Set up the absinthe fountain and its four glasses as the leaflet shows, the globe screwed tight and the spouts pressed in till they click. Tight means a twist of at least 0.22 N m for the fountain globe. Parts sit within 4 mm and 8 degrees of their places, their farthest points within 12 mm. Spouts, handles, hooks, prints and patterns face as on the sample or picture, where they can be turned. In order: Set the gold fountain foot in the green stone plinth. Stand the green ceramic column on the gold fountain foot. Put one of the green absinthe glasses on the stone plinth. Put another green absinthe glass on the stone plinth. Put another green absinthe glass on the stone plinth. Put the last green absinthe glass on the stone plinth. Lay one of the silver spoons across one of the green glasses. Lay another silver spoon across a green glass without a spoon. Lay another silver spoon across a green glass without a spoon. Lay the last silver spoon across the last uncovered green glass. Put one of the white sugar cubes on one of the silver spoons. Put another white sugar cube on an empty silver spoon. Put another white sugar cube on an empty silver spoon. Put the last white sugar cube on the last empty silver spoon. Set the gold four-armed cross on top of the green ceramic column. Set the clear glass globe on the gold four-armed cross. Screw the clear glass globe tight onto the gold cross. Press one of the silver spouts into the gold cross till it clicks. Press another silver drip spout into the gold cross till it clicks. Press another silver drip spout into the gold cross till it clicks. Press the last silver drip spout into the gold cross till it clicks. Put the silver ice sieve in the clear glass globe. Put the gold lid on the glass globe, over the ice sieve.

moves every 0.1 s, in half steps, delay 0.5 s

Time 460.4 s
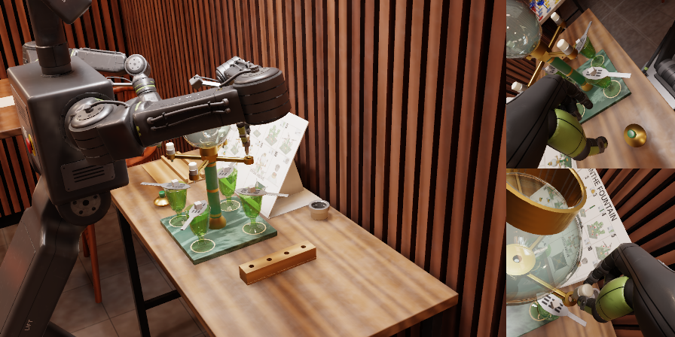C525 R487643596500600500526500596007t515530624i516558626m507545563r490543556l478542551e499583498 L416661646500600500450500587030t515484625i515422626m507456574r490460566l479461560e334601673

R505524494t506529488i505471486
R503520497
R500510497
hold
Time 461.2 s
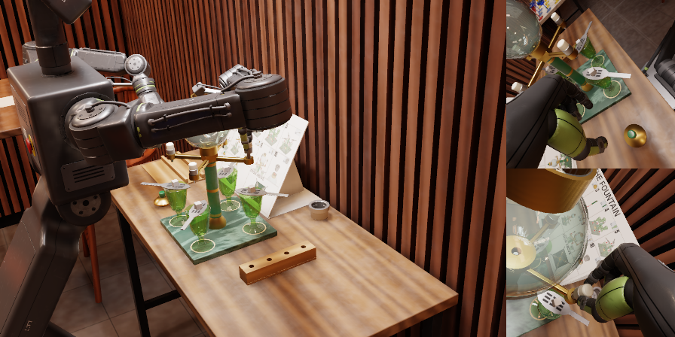C525 R488649595500600500526500597007t517530624i516558626m507545563r490543556l478542551e500587498 L416661646500600500450500587030t515484625i515422626m507456574r490460566l479461560e334601673

Rt499513496i502485495
R499498494
hold
Ri503484494
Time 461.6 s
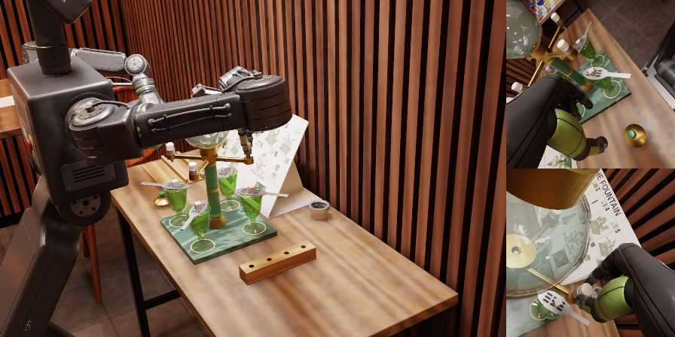C525 R488649595500600500526500597007t519530624i516558626m507545563r490543556l478542551e500587498 L416661646500600500450500587030t515484625i515422626m507456574r490460566l479461560e334601673

hold
hold
R500502497
R500506497
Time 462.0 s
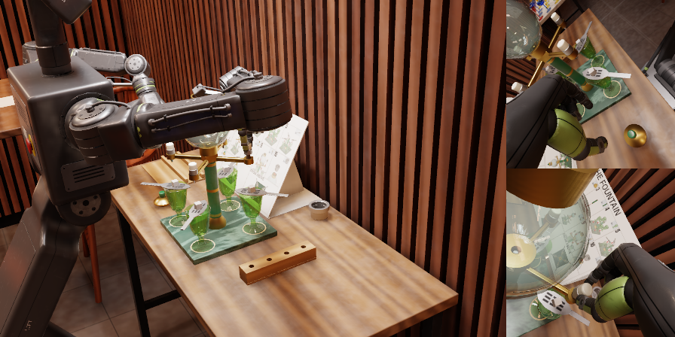C525 R488649595500600500526500596007t518530624i515559627m507545562r490543556l478542551e500587498 L416661646500600500450500587030t515484625i515422626m507456574r490460566l479461560e334601673

R498508499
R498510499
R500510497
R500510497t499514496
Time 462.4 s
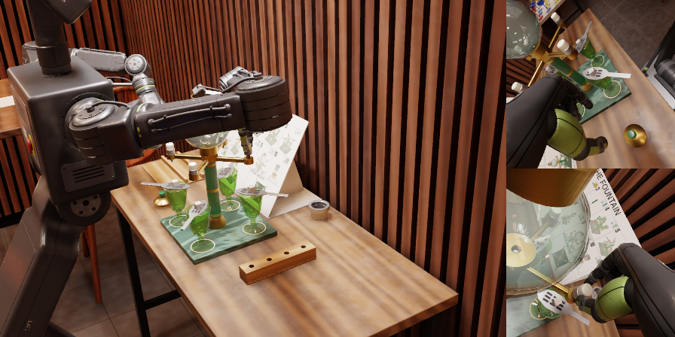C525 R488649595500600500526500597008t518529624i516559626m507545562r490543556l478542551e500587498 L416661646500600500450500587030t515484625i515422626m507456574r490460566l479461560e334601673

R500508497
R500512497t499518495i502482494
R500518497t500521493i503480492
R501522496t501524492i504477491
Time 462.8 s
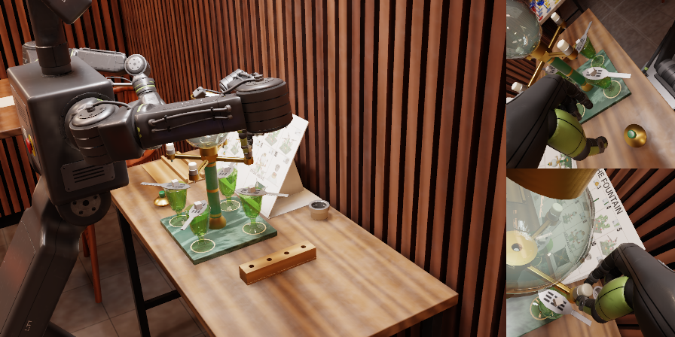C525 R488651595500600500526500596008t518529624i516558626m507545562r490543556l478542551e500588498 L416661646500600500450500587030t515484625i515422626m507456574r490460566l479461560e334601673

R501524496t502527491i505475489
R501528496t502528490i506472487
R499534494t502530489i505471485
R499538494
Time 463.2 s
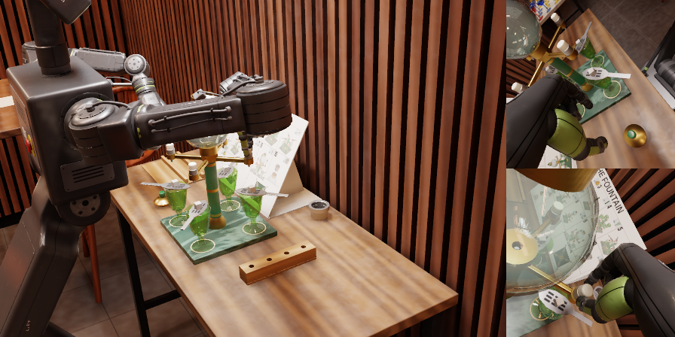C525 R488652595500600501526499597008t516529624i516558626m507545562r490543556l478542551e500589498 L416661646500600500450500587030t515484625i515422626m507456574r490460566l479461560e334601673

R503500500500500500500
hold
hold
hold
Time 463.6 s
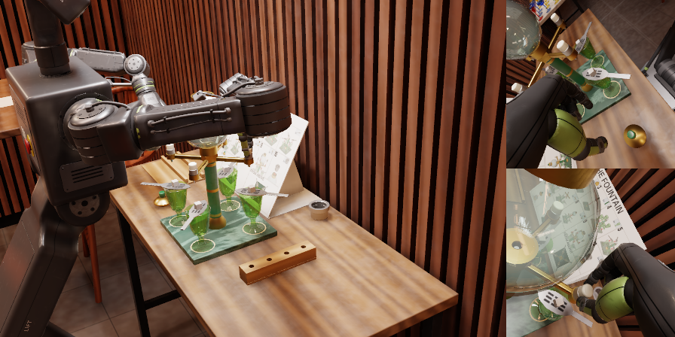C525 R488652595501600501526498597008t516528624i516556626m507545562r490543556l478542551e500590498 L416661646500600500450500587030t515484625i515422626m507456574r490460566l479461560e334601673

hold
hold
R500496500
R500490500
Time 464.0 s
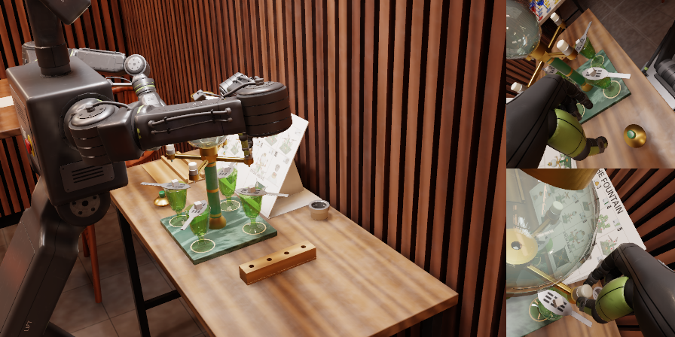C525 R488652595500600501526499597008t516528625i517556625m507545562r490543556l478542551e500590498 L416661646500600500450500587030t515484625i515422626m507456574r490460566l479461560e334601673

hold
hold
hold
R497498497500500500500
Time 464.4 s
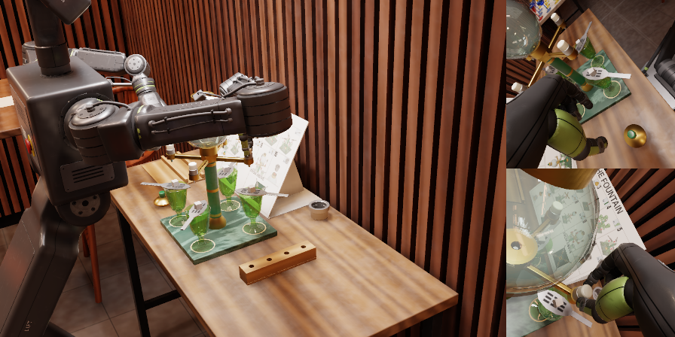C525 R488652595500600501526499596008t516528625i517556625m507545562r490543556l478542551e500590498 L416661646500600500450500587030t515484625i515422626m507456574r490460566l479461560e334601673

hold
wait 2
R500494497t501519494i503483493 L500520497
R501490498t500503499i500497499 L500544497
R503490500503502500500t500498500i500501500 L498572496
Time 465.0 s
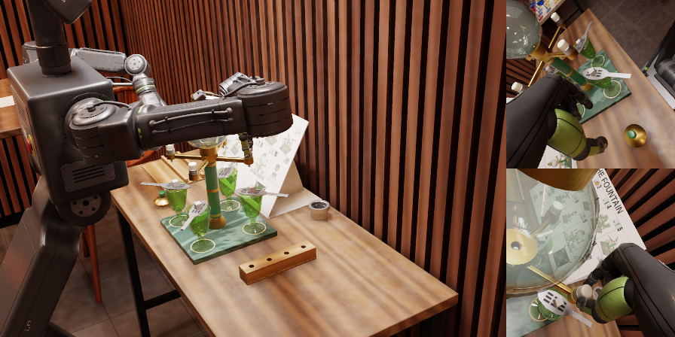C525 R488652595500600501526499596008t516528625i516556625m507545562r490543556l478542551e500590498 L416661646500600500450500587030t515484625i515422626m507456574r490460566l479461560e334601673

R500486500t500496500i499503500 L497590497
R500472497500500500500t500494500i499511500m500500502r500499501l500499501 L498598499
R508462499t500483499i499523499m500497504r500499502l501497503 L498596499
R542492506498504496500t500473499i499532500m500500505r500498506l500499504 L498578499
R577534514498510493500t499473500i499532500m499498508r500499504l501498504 L500554497
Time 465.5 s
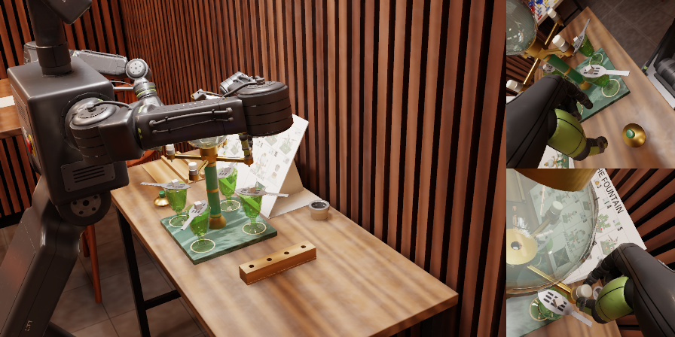C525 R488651595500600501526499596010t516526625i517557626m507545562r490543556l478542551e500589498 L416668646500600500450500587030t515484625i515422626m507456574r490460566l479461560e336602674

R594562518496512492500t500484500m499500506r500498506l501499505e506528531 L500528497
R597570520496514489500m499500506r500499505l500500503e506530541
R595574523496516486500t500501500l500500503e505538548
R588580528496518486500e503542554
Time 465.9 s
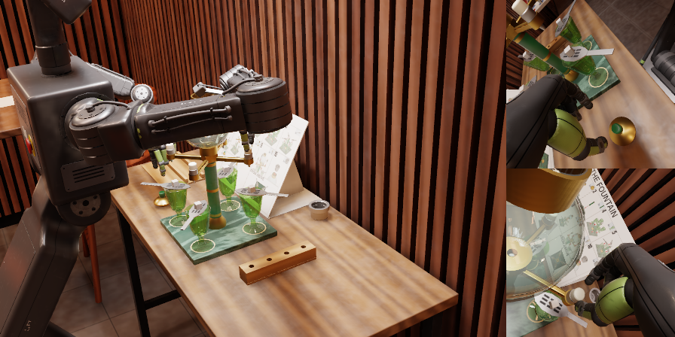C525 R490646596501600501527499596028t516515625i516572626m507544565r490542557l478540552e500587498 L416689646500600500451500587030t515484625i515422626m507456574r490460566l479461560e343606677

R581586533496518486500m500500501r500500501e500548567
R572592538496516486500l501500501e493558575
R556598538496514489500e486562577 Le506498502
R541594536496510492500
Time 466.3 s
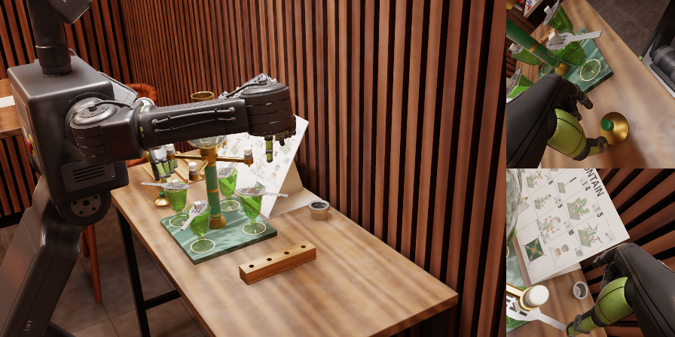C525 R510659600507600497536500593062t515494625i515599626m506543572r490540564l478539557e501594506 L416694646500600500451500587030t515484625i515422626m507456574r490460566l479461560e344607677

R528578526499506494500
R514562514 L500500497
R506530505
R500508500
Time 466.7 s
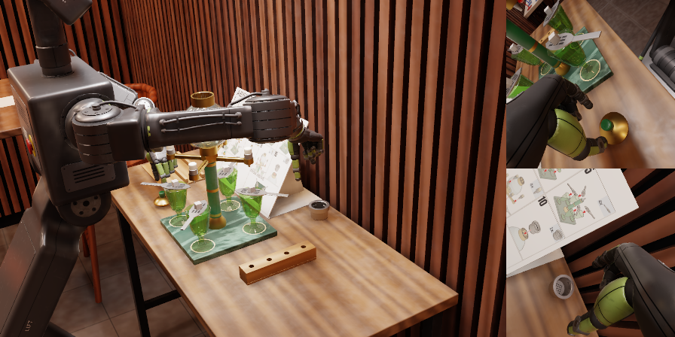C525 R527679608515598491547500588061t515495625i515599626m506544574r490540566l479539559e500606521 L416695646500600500451500587030t515484625i515422626m507456574r490460566l479461560e344607677

hold
R498498499
hold
hold
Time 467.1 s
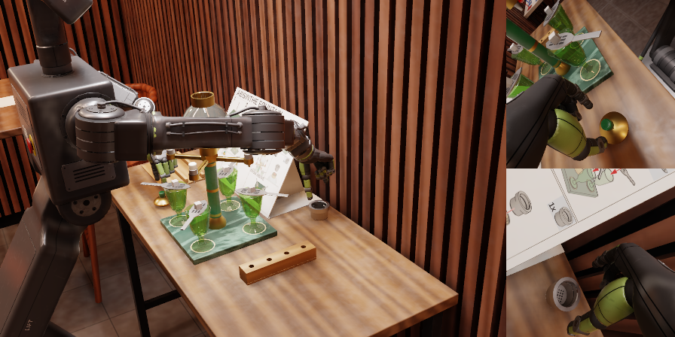C525 R533695612517598489551500586061t515495625i515599626m506544574r490540566l479539559e496615529 L416694646500600500451500587030t515484625i515422626m507456574r490460566l479461560e344607677

hold
hold
hold
L501496496
hold
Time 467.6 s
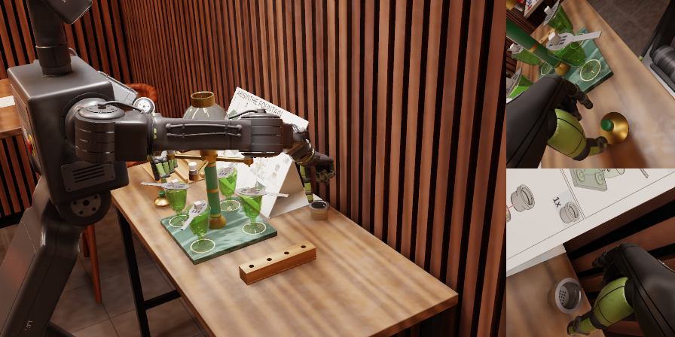C525 R533695613518598490551500586061t515495625i515599626m506544574r490540566l479539559e496615529 L416694646500600500451500587030t515484625i515422626m507456574r490460566l479461560e344607677

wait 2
R501516493t500504500i500496500
R500534487
R499544489i500496500
R501540496t500503500i500497500
R498532499t500503500i500497500
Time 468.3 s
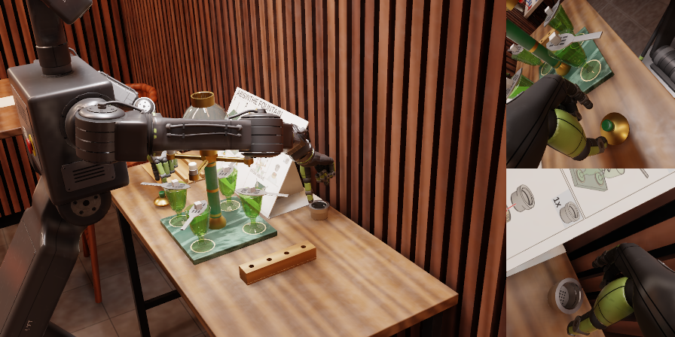C525 R533695613518598490551500586061t515495625i515599626m506544574r490540566l479539559e496615529 L416694646500600500451500587030t515484625i515422626m507456574r490460566l479461560e344607677

R498522499i500497500
Rt500503500i500497500e497504513
Ri500497500
R500496497t500503500i500497500
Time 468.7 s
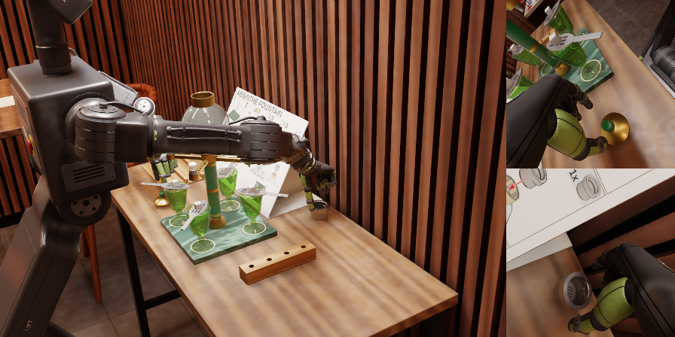C525 R533704611517598490551500586055t515499625i515594626m506544574r490540566l479539559e495620530 L416694646500600500451500587030t515484625i515422626m507456574r490460566l479461560e344607677

Ri500497500
Rt500503500i500497500
Ri500497500
Rt500503500i500497500
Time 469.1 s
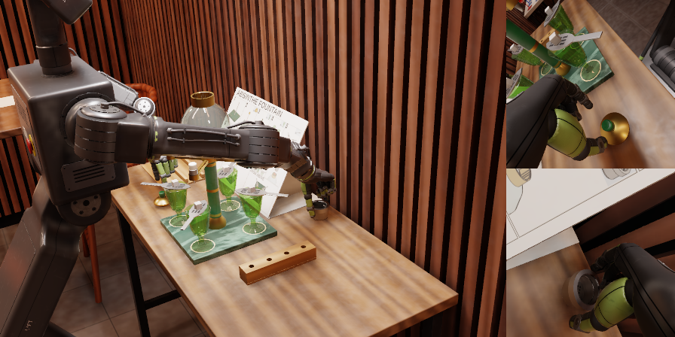C525 R533707611518598490551500586049t515503625i515590626m506544574r490540566l479539559e494621531 L416694646500600500451500587030t515484625i515422626m507456574r490460566l479461560e344607677

Ri500497500
Rt500502500i500497500
Rt500502500i500496500
Rt500502500i500496500
Rt500502500i500496500
Rt500503500i500495500
Ri500495500
Rt500499500i500498500
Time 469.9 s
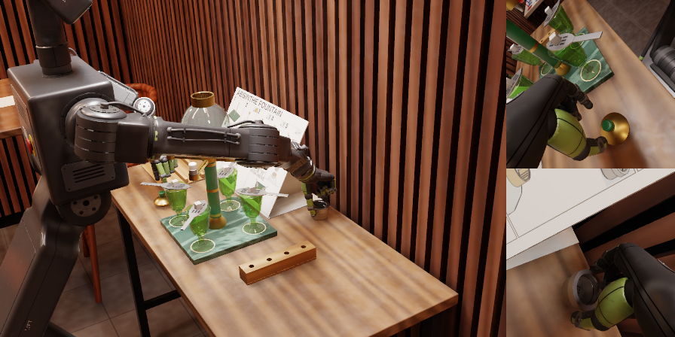C525 R533707611518598490551500586040t515508625i515583626m506544574r490540566l479539559e494622531 L416694646500600500451500587030t515484625i515422626m507456574r490460566l479461560e344607677

Rt500504499i500495499m500500499r500500499
Rt500509499i501491498m501500497r500500497l500500497
Rt501512499i501489498
Ri501490499m500500497r500500497
Rt501513499i501488499m500500497r500500497l501501498
Rm500500497l501501498
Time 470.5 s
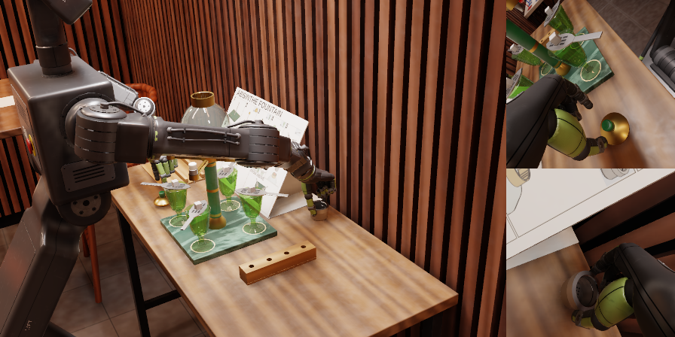C525 R533707611518598490551500586038t515509625i515579626m506544574r490540566l479539559e494622531 L416694646500600500451500587030t515484625i515422626m507456574r490460566l479461560e344607677

Rt500513499m500500497r500500497l501501498
Rm500500497r500500497l500500498
hold
Rm500500497r500501497l500500498
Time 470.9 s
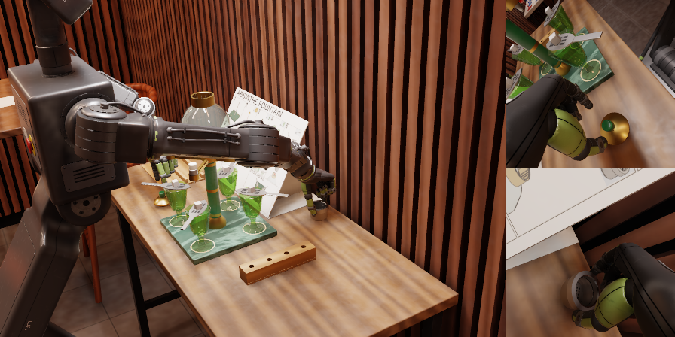C525 R533707611518598490551500586035t515510624i515577625m506544570r490540562l479540556e494622531 L416694646500600500451500587030t515484625i515422626m507456574r490460566l479461560e344607677

R498496499
R498482499
R498462496m500501498r499501499l500501499
R494436492
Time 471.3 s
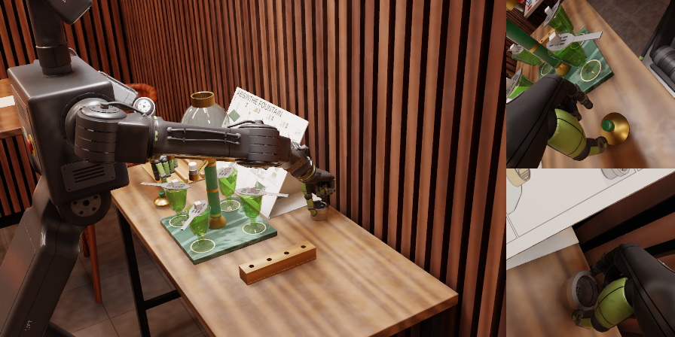C525 R533707611518598490551500586035t515510624i515577626m506544566r490540559l479540553e494622531 L416694646500600500451500587030t515484625i515422626m507456574r490460566l479461560e344607677

R488416490
R479398485r500502499e520434470
R471388482
R464382481
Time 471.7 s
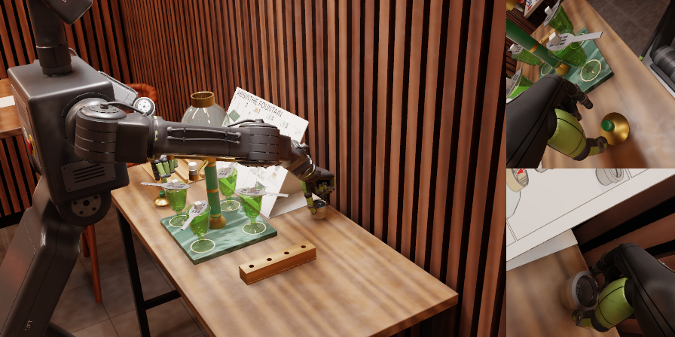C525 R533702611518598490551500586036t515510624i515577626m506544563r490541557l479541552e495619530 L416694646500600500451500587030t515484625i515422626m507456574r490460566l479461560e344607677

R455384479497500500500
R451384481e503430474
R449386484499500502500e498428480
R445388486
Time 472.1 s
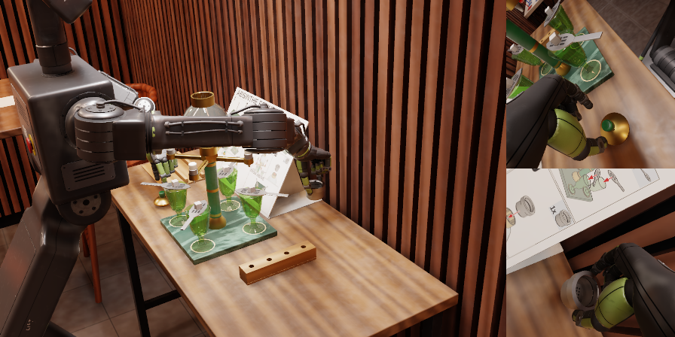C525 R529683609518598490551499586036t515510624i515577626m506545563r490543556l478541551e499606522 L416694646500600500450500587030t515484625i515422626m507456574r490460566l479461560e345606677

R442388489
R438390491
R435392494e484436500
R431394496e481434508
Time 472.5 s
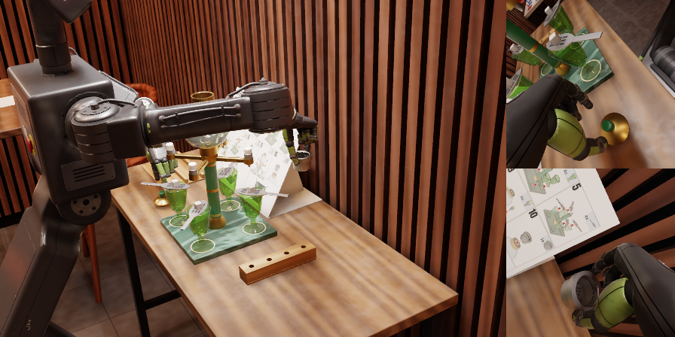C525 R520658606519598490551499586036t515510624i515577626m506545563r490543556l478541551e500592515 L416694646500600500451500587030t515484625i515422626m507456574r490460566l479461560e345607677

R426398496e478438511
R420404497e476442514
R416408496e472442518
R407416497
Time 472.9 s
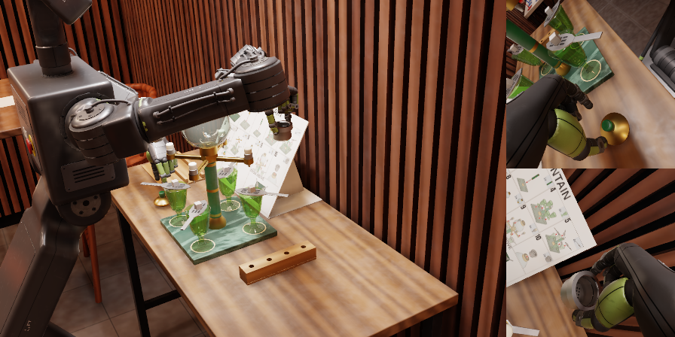C525 R507635604518598490551499586036t515510624i515577626m506545563r490543556l478541551e498579512 L416694646500600500451500587030t515484625i515422626m507456574r490460566l479461560e344607677

R401428494
R397446490
R398466489
R418492487497500500500e471466526
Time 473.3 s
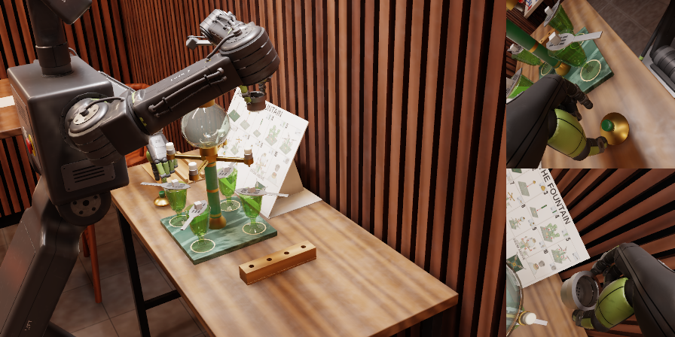C525 R490614604518598490551500586036t515510624i515577626m506545563r490543556l478541551e493566514 L416694646500600500451500587030t515484625i515422626m507456574r490460566l479461560e345607677

R440510488
R469512490
hold
hold
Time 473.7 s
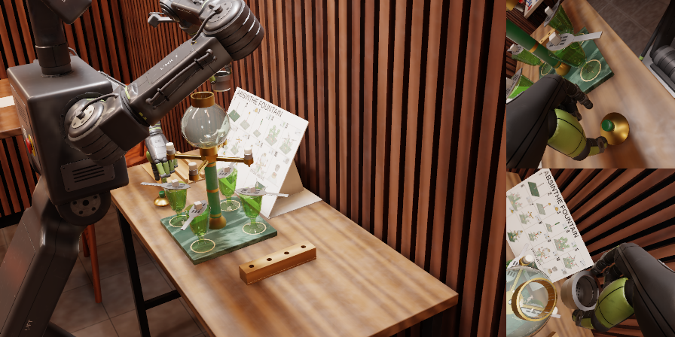C525 R468602604518598490551499586036t515510624i515577626m506545563r490543556l478541551e486556520 L416694646500600500451500587030t515484625i515422626m507456574r490460566l479461560e345607677

R500496497t502512499
hold
hold
hold
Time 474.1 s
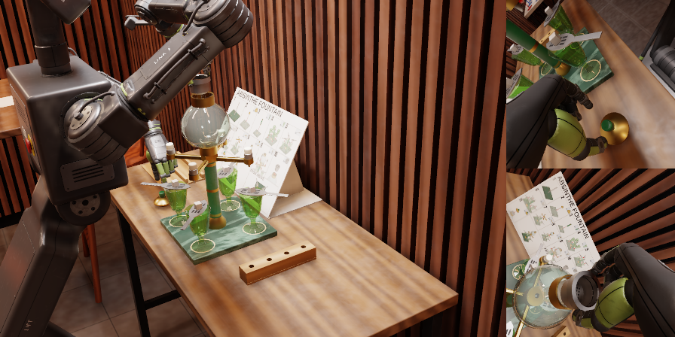C525 R460604602518598489551500586036t515510624i515577626m506545563r490543556l478541551e483553522 L416694646500600500451500587030t515484625i515422626m507456574r490460566l479461560e345607677

hold
R504514501 L500498497
R509528502
R506536502
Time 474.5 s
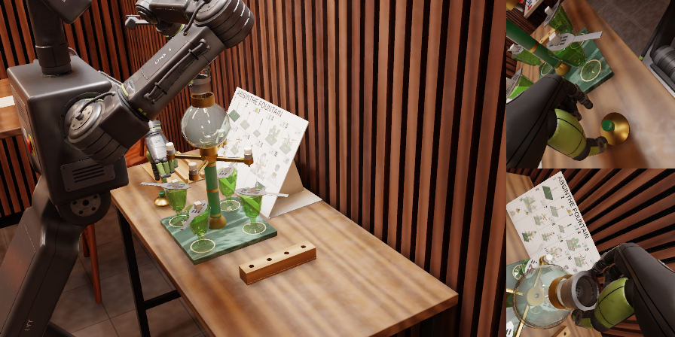C525 R460603602518598489551501586036t516510624i515577626m506545563r490543556l478541551e483553523 L416694646500600500451500587030t515484625i515422626m507456574r490460566l479461560e345607677

R501534498t499512499
R498528496
R498518496
R498508496
R500502497
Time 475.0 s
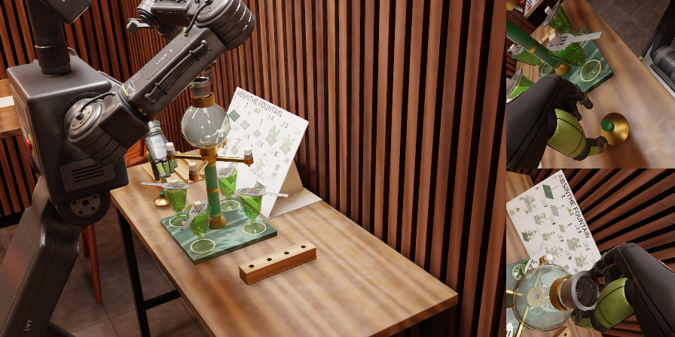C525 R461607603518598489551501586036t516510624i515577626m506545563r490543556l478541551e485555524 L416694646500600500451500587030t515484625i515422626m507456574r490460566l479461560e345607677

hold
R500500497500500500500
R500498497
hold
